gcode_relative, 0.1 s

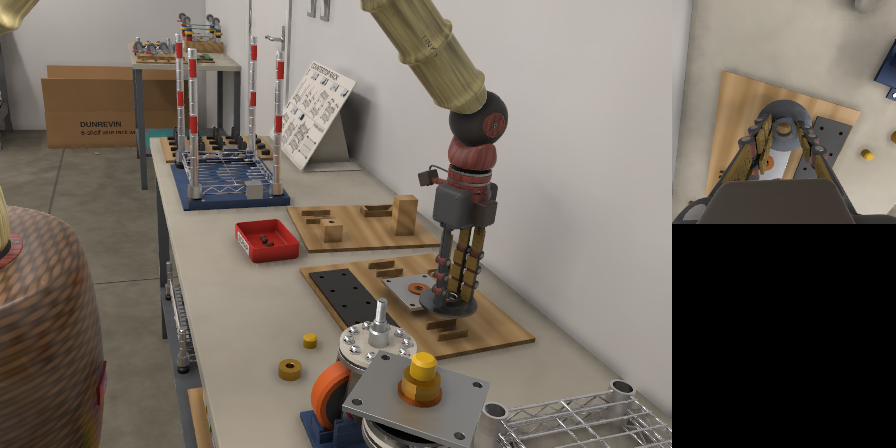R 718 125 90, 0 0 -100, -87 -49 -1, 39. Base. Camera 338 -684 542, 20 90 -38, 98 -19 7

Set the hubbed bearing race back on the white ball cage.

G91 G1 X-6.8 Y-6.8 Z24.9 A0.0 B-0.1 C1.2 S32.9
